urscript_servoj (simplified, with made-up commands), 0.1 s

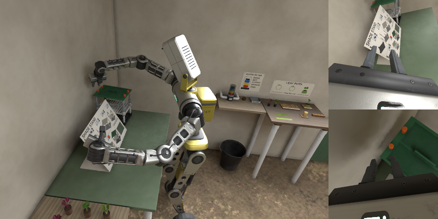R joints 112 29 -115 57 82 -85 -94, 632 -348 337, 27 -45 -85, -88 -48 -3, 33. L joints 74 47 -44 52 125 -98 -107, 548 284 360, 7 -90 -43, -86 17 -49, 33. Torso joints 464. Base. Camera 399 1107 1073, -16 -82 -55, -99 15 6
right: servoj([1.9504, 0.5088, -2.0014, 0.9884, 1.4250, -1.4889, -1.6334])
right: rq_move(179)
left: servoj([1.2876, 0.8205, -0.7764, 0.8995, 2.1826, -1.7083, -1.8640])
left: rq_move(179)
set_torso([0.464])
set_base([0.000, 0.000, 0.0000])

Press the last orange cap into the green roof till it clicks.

halt
